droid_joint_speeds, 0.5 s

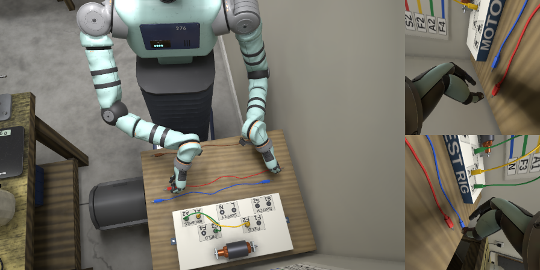R joints 53 7 -62 74 39 -117 87, 508 -32 926, 7 -55 -83, 99 11 1, 12, tips 13 22 104, 13 57 105, 5 36 62. L joints 6 20 -7 108 3 -89 38, 451 383 925, 4 58 -81, -98 -13 -14, 12, tips 13 -22 105, 13 -57 105, 5 -36 63. Torso joints 360. Base. Camera 715 54 2032, -35 4 -94, 6 100 2

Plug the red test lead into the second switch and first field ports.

[0.03, -0.04, -0.10, -0.13, 0.00, 0.07, 0.00, 0.85, 0.000, 0.000, 0.000, 0.000, 0.000, 0.000, 0.000, 0.000, 0.000, 0.10, -0.02, 0.04, -0.17, 0.13, -0.12, -0.11, 0.84, 0.000, 0.000, 0.000, 0.000, 0.000, 0.000, 0.000, 0.000, 0.000, 0.000, 0.000, 0.000, 0.000]
